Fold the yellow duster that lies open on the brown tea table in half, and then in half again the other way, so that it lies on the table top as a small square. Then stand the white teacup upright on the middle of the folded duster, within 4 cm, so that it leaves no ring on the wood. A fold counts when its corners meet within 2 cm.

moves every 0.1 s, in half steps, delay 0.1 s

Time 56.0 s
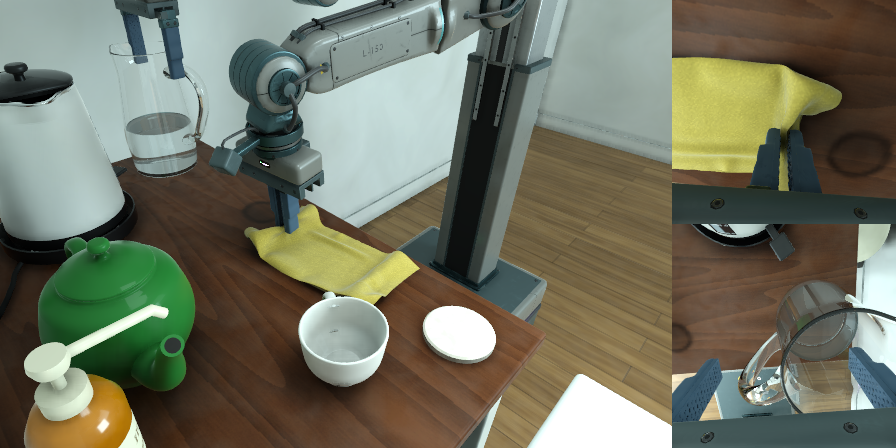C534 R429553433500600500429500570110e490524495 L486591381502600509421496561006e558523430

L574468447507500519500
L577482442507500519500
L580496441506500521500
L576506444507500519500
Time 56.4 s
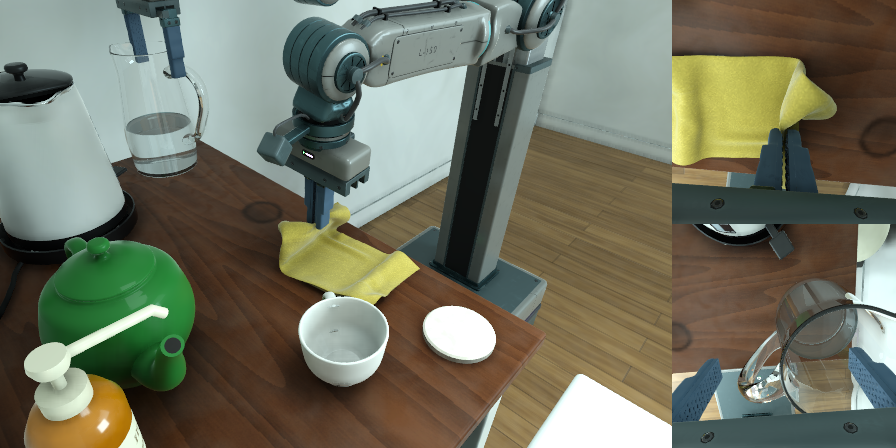C534 R430553433500600500429500570110e490524495 L496586373493599512422487561002e568528427

L571520450505500518500
L561530456504498515500
L542536469503498512500
L527536482
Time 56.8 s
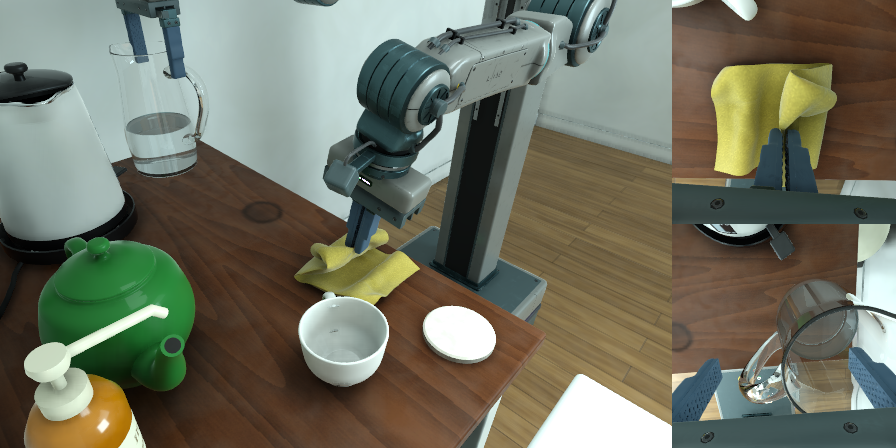C534 R430552433500600500429500570110e490524495 L510590363482597515423476560002e584532419

L511524492
L505510498
hold
hold
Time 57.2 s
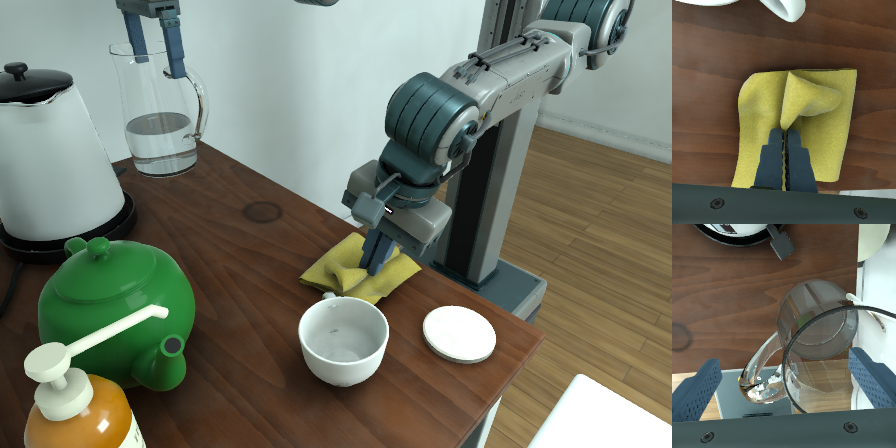C534 R430553433500600500429500570110e490524495 L512594361480597516424474559002e585532418

hold
L497492505
L491486509
L484480515
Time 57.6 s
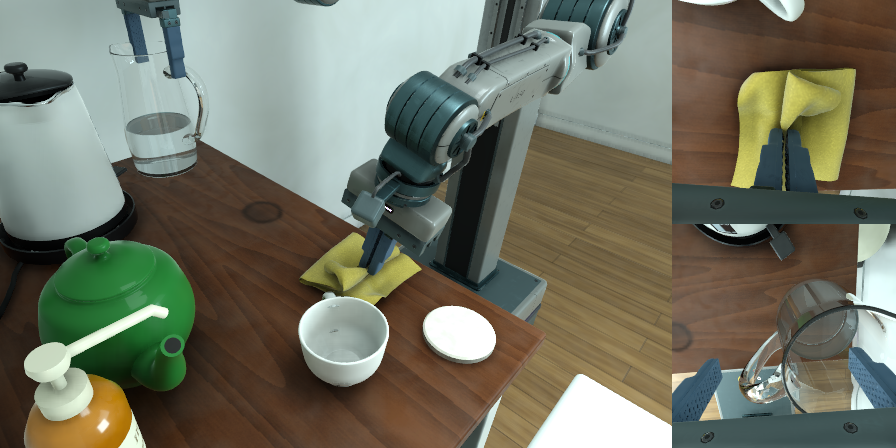C534 R430553433500600500429500570110e490524495 L512594361480597516424474559002e585532418

L481478517
L488490512
L497506505
L505516498
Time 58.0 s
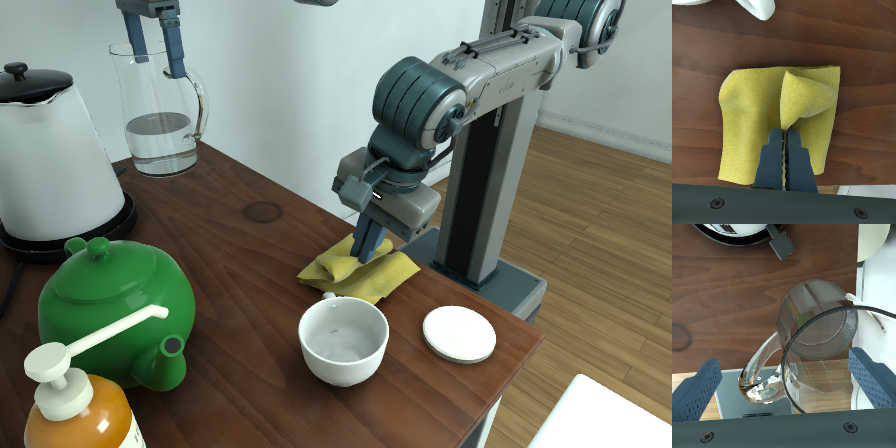C534 R430553433500600500429500570110e490524495 L509592363480597516424475559002e583532420

L509516495
L506510496
hold
hold
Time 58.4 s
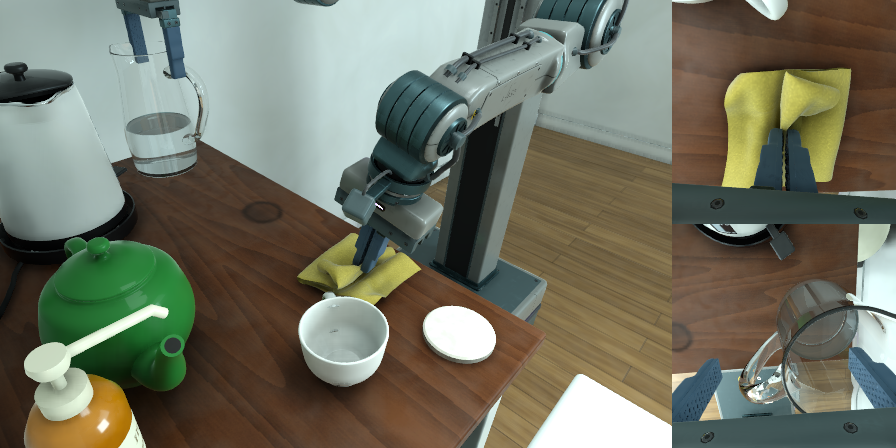C534 R430553433500600500429500570110e490524495 L510594362480597516424474559002e583532419

hold
L504496502500500500519
hold
hold
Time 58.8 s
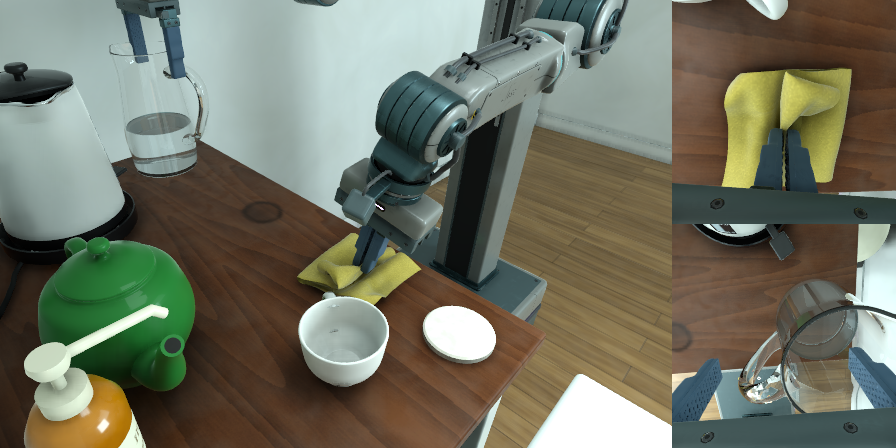C534 R430553433500600500429500570110e490524495 L510594362480597516424474559002e584532419

hold
L502494501
L505476498500506500500
L510458494497516501500
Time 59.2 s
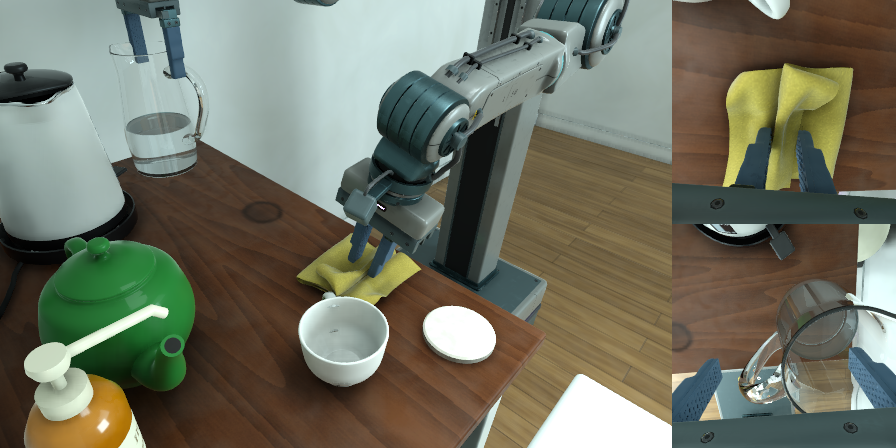C534 R430553433500600500429500570110e490524495 L510593362480597516424474560021e584532419

L509450495493536501500
L504456500489556499500
L494466508487568498500
L486474515486574498500
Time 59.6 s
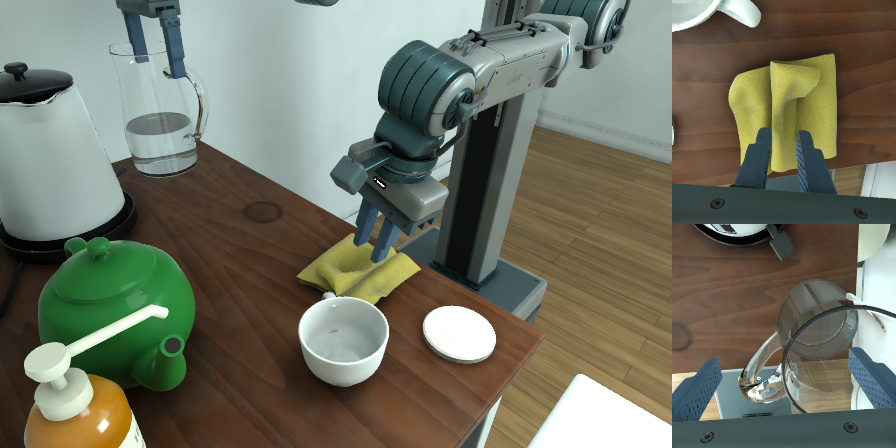C534 R430552433500600500429500570110e490524495 L511586362484597516444478580021e583531419

L482484518486574498500
L483490516486576498500
L483496516486576498500
L482500518487576498500
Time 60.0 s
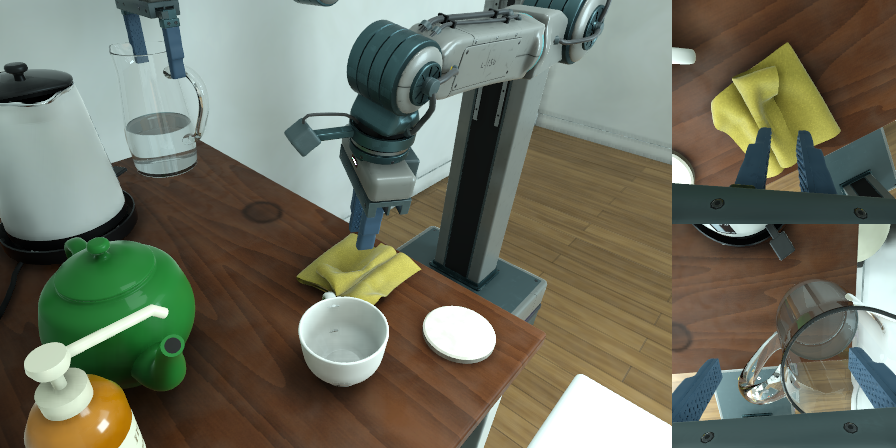C534 R430553433500600500429500570110e490524495 L508584364491599513479485597021e578530421

L480502519487574498500
L479504521486574498500
L476506522485574499500
L475508524485574499500
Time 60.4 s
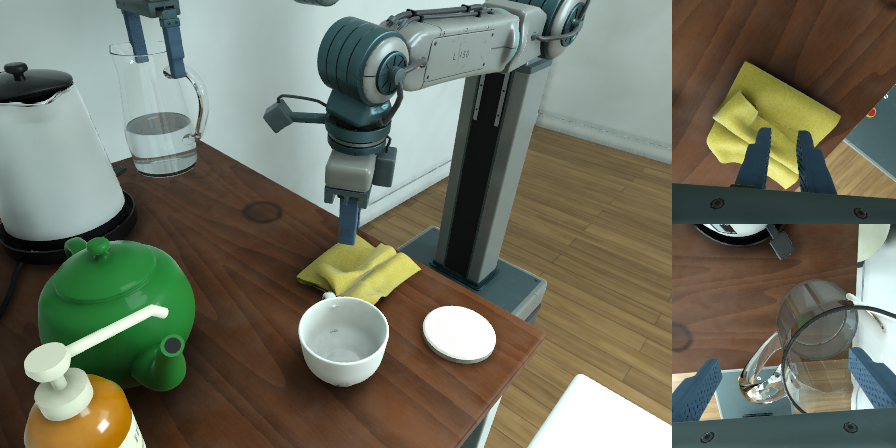C534 R430553433500600500429500570110e490524495 L504585367497600508524493597021e573529424

L479508521487570498500
L481506517489560499500
L489502510494540499500
hold
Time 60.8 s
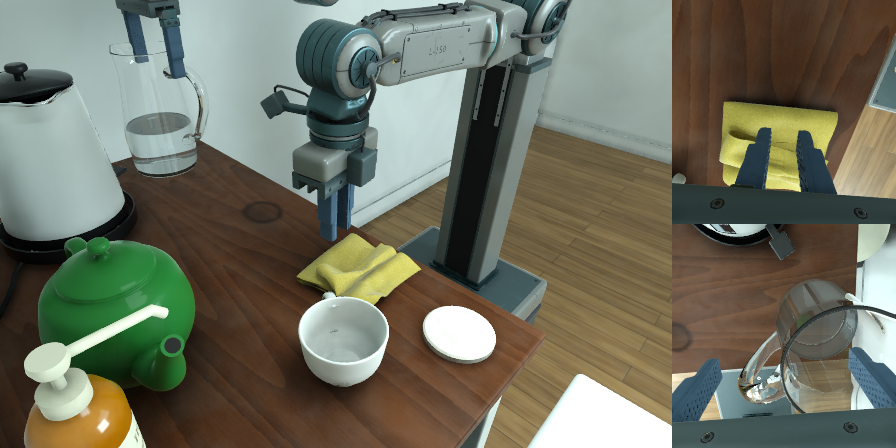C534 R430553433500600500429500570110e490524495 L500587371500600501562500578021e569529430

hold
L502498501
hold
L501500503500500500522
L502516501500498500500
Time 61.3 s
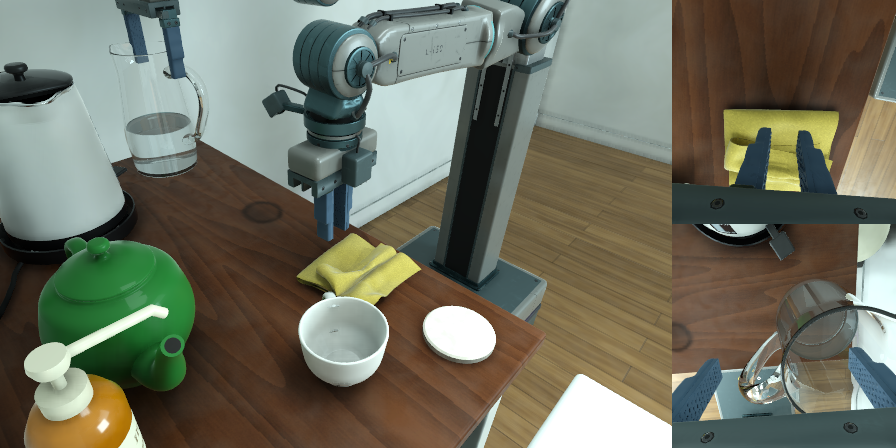C534 R430553433500600500429500570110e490524495 L500587371500600500564500577021e568529430

L502532501
L503548499
L501554498500498500500
L501548498
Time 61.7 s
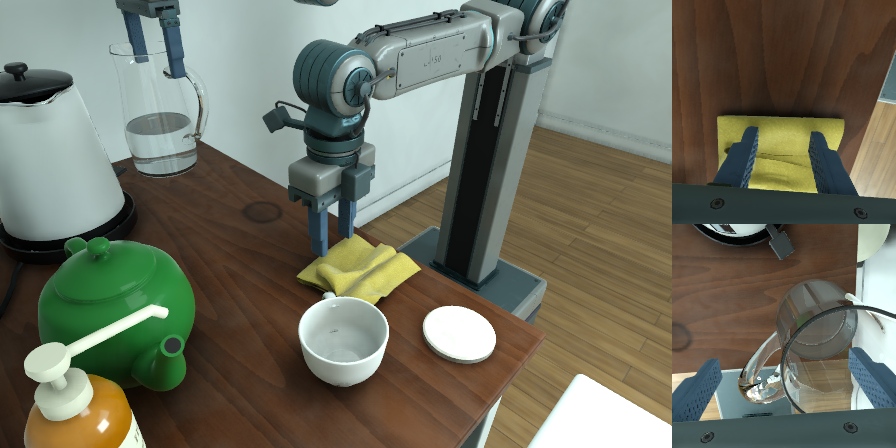C534 R430553433500600500429500570110e490524495 L500593371500600500563500577043e568529430

L501534498499496502500
L503518499
hold
L505508503501494498500
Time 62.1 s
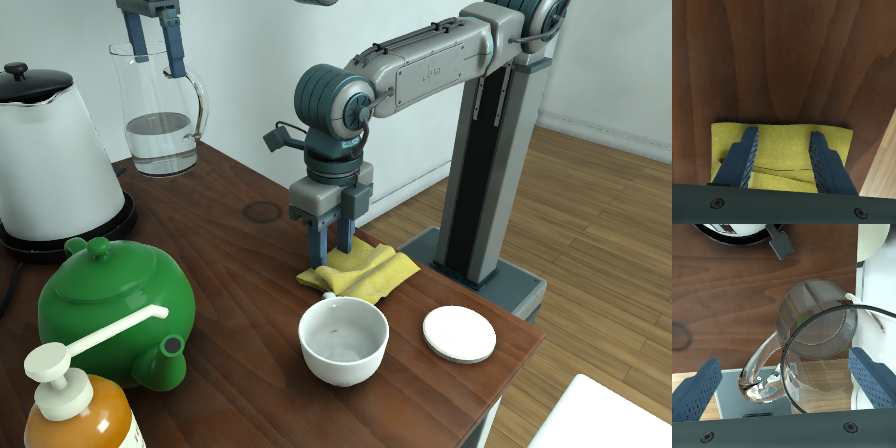C534 R430552433500600500429500570110e490524495 L500598370499600500562501579043e568528428

L505508503501486498500
L506508505501476498500
L508508506500468500500
L509508509500462500500
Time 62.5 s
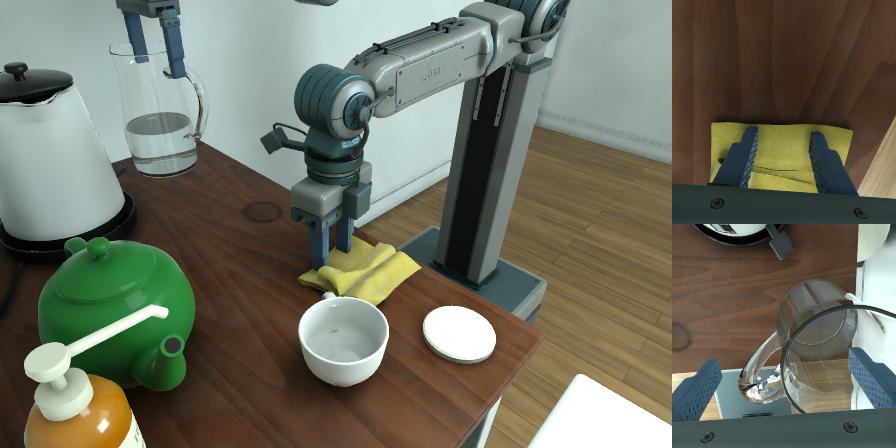C534 R430553433500600500429500570110e490524495 L500598370499600500555501584043e568528428

L511508510501458498500
L510508511501456498500
L510508511501454498500
L510508511502454501500
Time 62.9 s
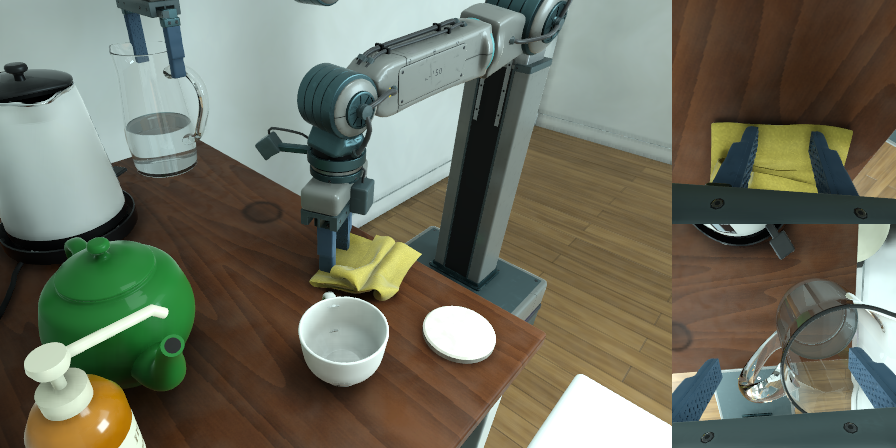C534 R430553433500600500429500570110e490524495 L501598371500600499533501595043e569529429

L513508511502454501500
L513508511502454501500
L513508511501454498500
L512508512501454498500
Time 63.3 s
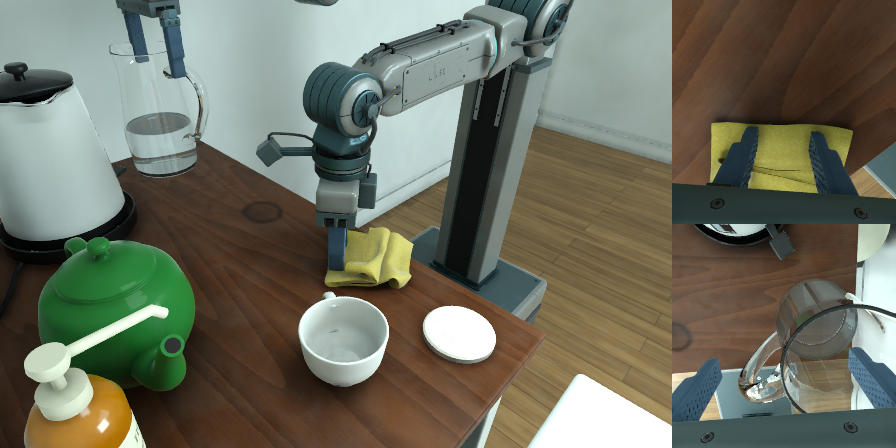C534 R430553433500600500429500570110e490524495 L502598372499600499506501600043e570530431

L514508513501454498500
L514508513502456501500
L515508514502456501500
L515508514501456498500
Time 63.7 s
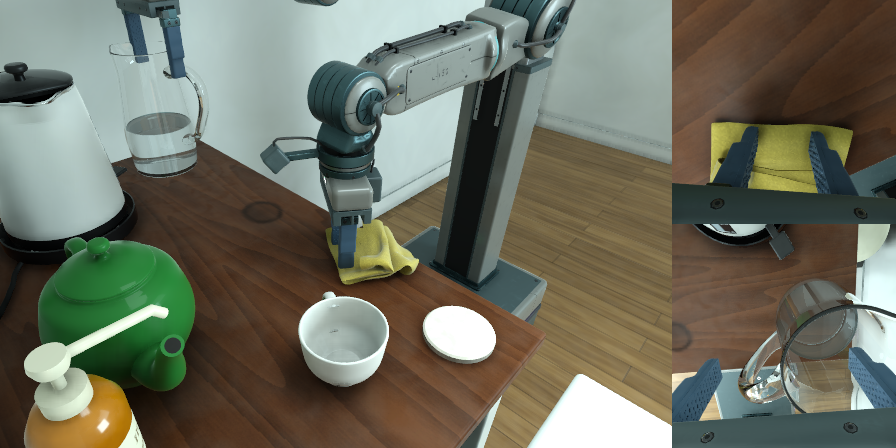C534 R430553433500600500429500570110e490524495 L503598373499600499479500598043e571531433

L516508517501454498500
L518508518501454498500
L519508520503454499500
L524508523503454499500
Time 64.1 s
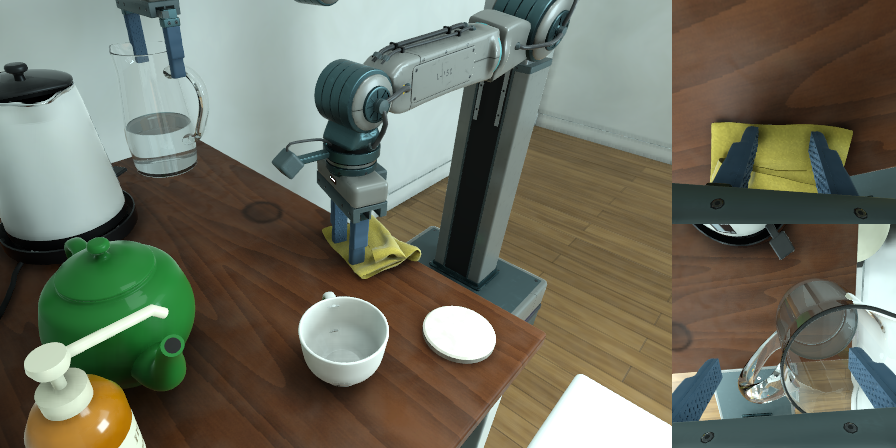C534 R430553433500600500429500570110e490524495 L505598375500600499454501589043e573533435

L527508526503456499500
L534508534501464498500
L541508540501474498500
L539508539
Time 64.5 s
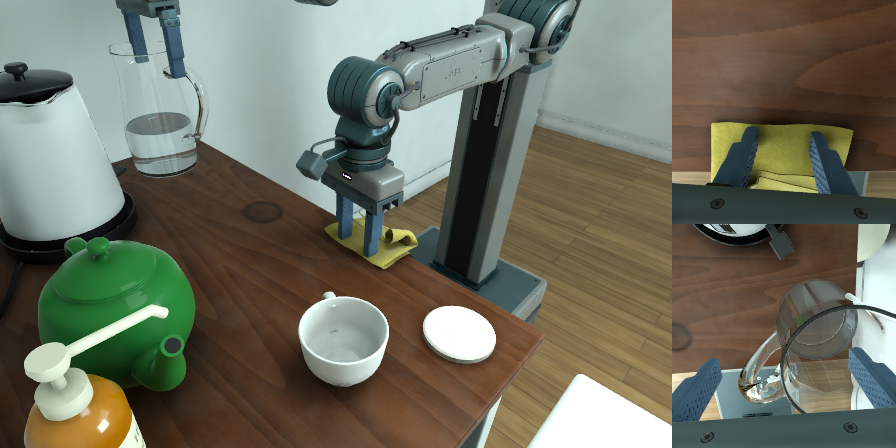C534 R430553433500600500429500570110e490524495 L509598379500600499434500575043e577535439

L534508532
L523508522502498501500
hold
hold
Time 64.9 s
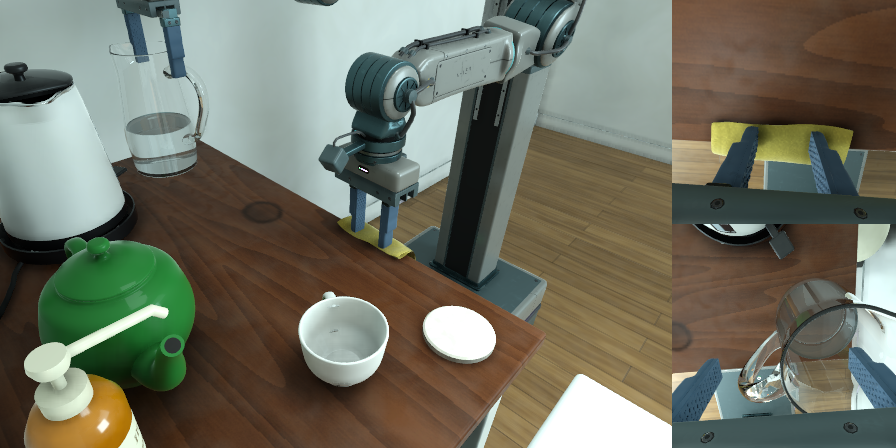C534 R430552433500600500429500570110e490524495 L514598384499600499431500572043e582538445

hold
hold
hold
hold
